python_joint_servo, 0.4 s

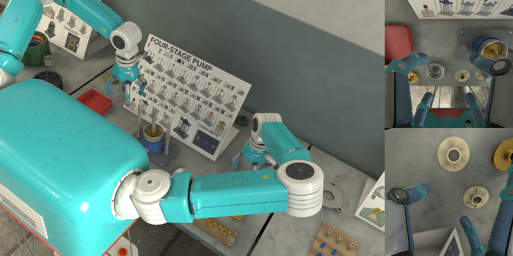R joints 99 82 -105 109 103 -69 -81, 439 -371 79, 0 1 -100, -53 85 0, 63, tips 0 -43 123, 96 0 108, 0 34 124, -96 0 108. L joints 123 47 -94 114 -60 73 40, 355 77 196, -1 1 -100, 72 -70 -1, 80, tips 0 47 123, 47 0 124, 0 -47 123, -47 0 123. Torso joints 365. Base. Camera -299 -506 1004, 61 30 -74, 56 -82 13
right.servo_j([1.730, 1.435, -1.825, 1.900, 1.792, -1.198, -1.414])
right.gripper.move(0.063)
right.move_thumb(0.000, -0.043, 0.123)
right.move_index(0.096, 0.000, 0.108)
right.move_middle(0.000, 0.034, 0.124)
right.move_ring(-0.096, 0.000, 0.108)
left.servo_j([2.142, 0.815, -1.633, 1.986, -1.045, 1.278, 0.698])
left.gripper.move(0.080)
left.move_thumb(0.000, 0.047, 0.123)
left.move_index(0.047, 0.000, 0.124)
left.move_middle(0.000, -0.047, 0.123)
left.move_ring(-0.047, 0.000, 0.123)
torso.move(0.365)
base.move(0.000, 0.000, 0.000)

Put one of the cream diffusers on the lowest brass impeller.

right.servo_j([1.674, 1.394, -1.817, 1.659, 1.842, -1.208, -1.627])
right.gripper.move(0.040)
right.move_thumb(0.000, -0.030, 0.123)
right.move_middle(0.000, 0.025, 0.123)
left.servo_j([2.016, 0.871, -1.760, 2.156, -1.271, 1.117, 0.771])
left.gripper.move(0.081)
